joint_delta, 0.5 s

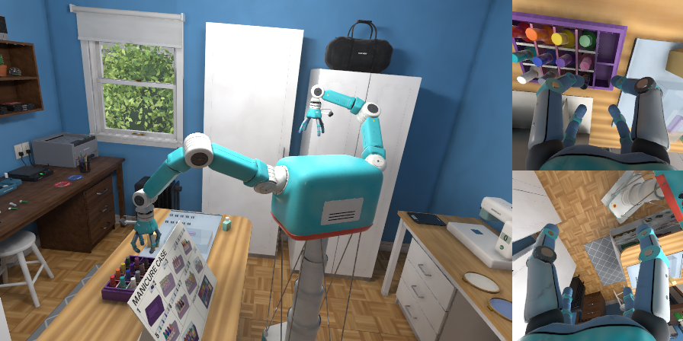R joints 131 53 -87 83 -48 104 151, 394 -141 524, 0 0 -100, 0 100 0, 126, tips 0 -73 123, 72 0 123, 0 72 123, -72 0 123. L joints 35 124 -101 91 -41 40 -26, 92 736 125, -2 1 -100, 90 44 -1, 55, tips 0 34 123, 34 0 123, 0 -34 123, -33 0 123. Torso joints 564. Base. Camera -978 747 824, 87 -37 -33, -36 -93 8

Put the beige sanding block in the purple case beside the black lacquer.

L462436701476374594905504t500501500i502500500m500498500r497500500 B500500500
